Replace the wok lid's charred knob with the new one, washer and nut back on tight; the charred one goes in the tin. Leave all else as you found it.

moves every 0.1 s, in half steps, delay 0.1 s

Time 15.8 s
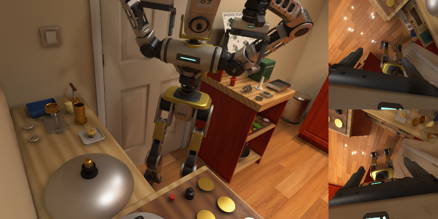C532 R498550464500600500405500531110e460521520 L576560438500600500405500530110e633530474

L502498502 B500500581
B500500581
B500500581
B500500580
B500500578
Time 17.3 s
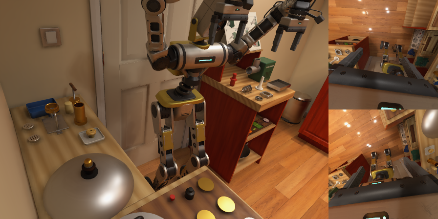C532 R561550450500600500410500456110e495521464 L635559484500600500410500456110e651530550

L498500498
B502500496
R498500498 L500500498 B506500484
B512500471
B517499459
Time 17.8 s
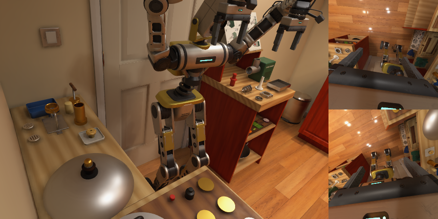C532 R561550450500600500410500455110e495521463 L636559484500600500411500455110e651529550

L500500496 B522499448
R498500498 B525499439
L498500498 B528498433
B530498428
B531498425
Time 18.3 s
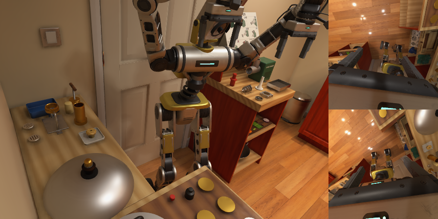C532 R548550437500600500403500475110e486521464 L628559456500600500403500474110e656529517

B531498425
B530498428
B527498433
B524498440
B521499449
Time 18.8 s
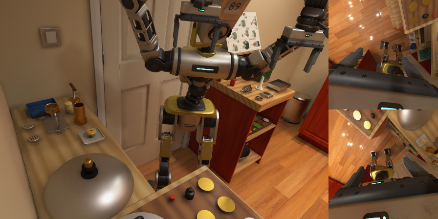C532 R527550425500600500400500502110e474521468 L609560421500600500400500502110e653529472

B517500459
B512500471
L502500502 B506500484
R502500502 L502500504
hold
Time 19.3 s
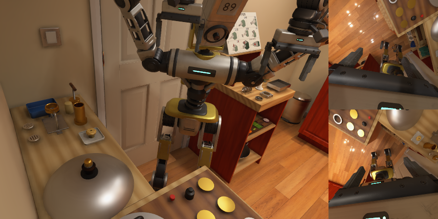C532 R515550421500600500401500516110e469521471 L596560406500600500401500516110e647529451

hold
L500500498
hold
hold
hold
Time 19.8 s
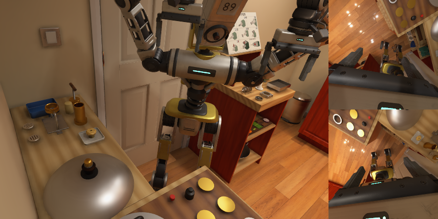C532 R515550421500600500401500516110e469521471 L596560406500600500401500516110e647529451

R491510493500544500460
R480520486500586500460e491502507
R468532479500602500460e475512497
R457544472500604500500e464522488
R450552467500604500500e460526486
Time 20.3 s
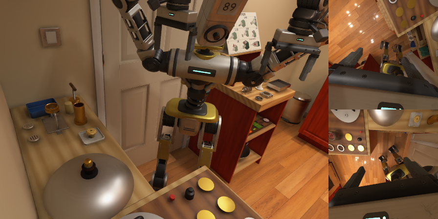C532 R510556418500600500428500570095e467522471 L596559406500600500401500516110e647529451

R448554463500602500460e462526488
R448554463500602500468e464526488
R448556465500604500500e464530486
R446556464500604500500e469528489
R448554463498602500500e473528489
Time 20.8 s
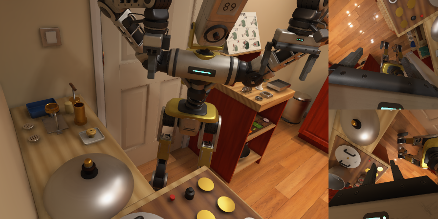C532 R496571408500600501518499598038e457530467 L596560406500600500401500516110e647529451

R448554465498602500500e470532485
R448554465500604500500e474530485
R446556464500604500500e476530482
R446556464500602500500e476536480
R448554463500602500500e476540480
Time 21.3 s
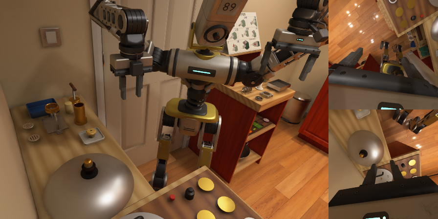C532 R481586398500600500592500540038e450538463 L596559406500600500401500516110e647529451

R448554465500604502500e482536480
R448554465500604502500e482536482
R448556463498602500500e482540480
R448556463498602500500e486538479
R448556465500604500500e488542479
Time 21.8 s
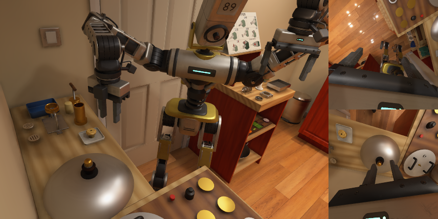C532 R467601388500600500585500447038e444548457 L596559406500600500401500516110e647529451

R450558467500604500500e494536479
R452562467500602500500e496536478
R459562470500602502500e498536478
R465562478500604502500
R476556484498604500500e495530488
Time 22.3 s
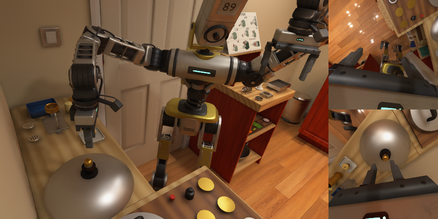C532 R454618380500600501503501400038e443559451 L596560406500600500401500516110e647529451

R487546491498602500500e493526493
R494536497500602500500
R500524498500596500500
R502512500500560500500
R500504502500522500500
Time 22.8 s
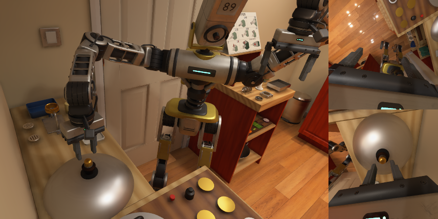C532 R452628378500600500423500437038e442564449 L596560406500600500401500516110e647529451

R500500502
hold
R500502500
R502520500
R502538500
R502540500
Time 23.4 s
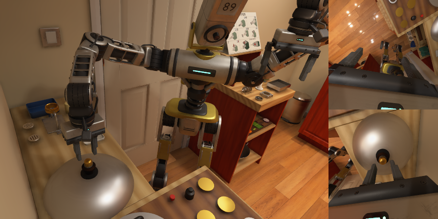C532 R452630378500600500420500440038e442565449 L596559406500600500401500516110e647529451

R500532502500500500462
R500520502
hold
hold
R500510500500498500500
R500512500500490500500
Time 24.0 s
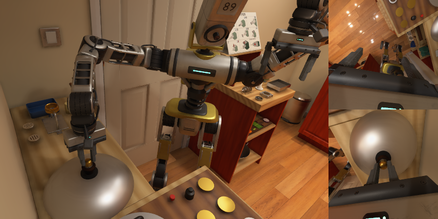C532 R452636378500600500420500440023e441567448 L596559406500600500401500516110e647529451

R500514500500476500500
R500516500502438500500
R500516500502400500500
R498516500500384500500
R498514500500382500500e496510500
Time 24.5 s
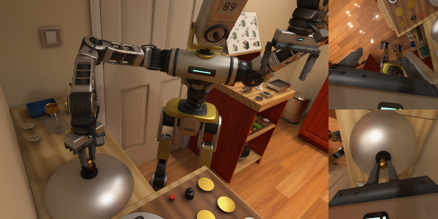C532 R452636378500600500453500412023e441568448 L596559407500600500401500516110e647529451

R498514500500382500500e498506500
R498514498500382502500
R498514498500382502500
R498514498500382500500
R500514498500382500500
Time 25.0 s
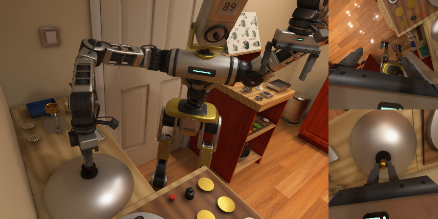C532 R452636378500600500557500418023e440570449 L596559407500600500401500516110e647530451

R500514498500382500500
R500514498500382500500
R500514498500380500500e500504498
R500514498500380500500
R502514498500382500500
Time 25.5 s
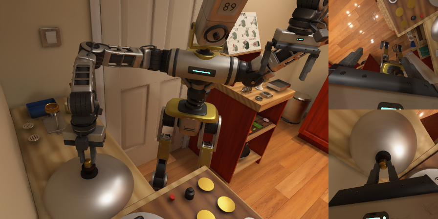C532 R452636379500600499599500514023e439572449 L596559407500600500401500516110e647529451

R502514498500382500500
R502514498502382500500
R502514498502382500500
R502514498500380500500
R502514498500380500500e498506502
